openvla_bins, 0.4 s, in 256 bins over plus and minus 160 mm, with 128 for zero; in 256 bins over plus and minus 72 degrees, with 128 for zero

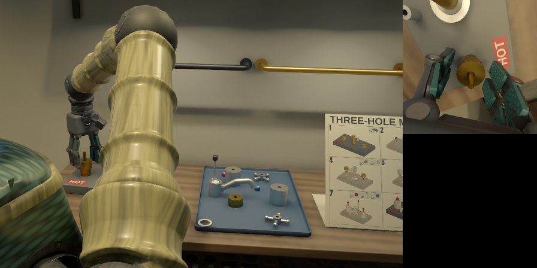R -355 77 1228, -2 95 30, -71 20 -67, 55. Base. Camera 536, 2 -95 -30

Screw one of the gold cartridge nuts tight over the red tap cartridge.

127 127 127 129 102 120 125 128 128 128
